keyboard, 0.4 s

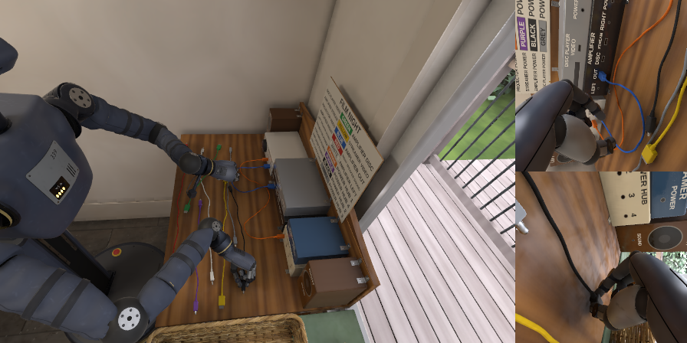R 29 856 281, 6 78 -63, 100 -3 6, 0, tips 14 36 124, 16 57 126, 6 44 71, -10 40 63, -21 39 57. L -43 773 668, 15 78 61, -98 3 20, 15, tips 15 -26 124, 15 -68 126, 6 -44 74, -10 -40 66, -22 -39 59. Base. Camera 870, 7 74 67, 100 -9 0

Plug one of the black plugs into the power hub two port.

R> middle 0 0 -4 ring 0 0 -4 little 0 1 -4 L> x1
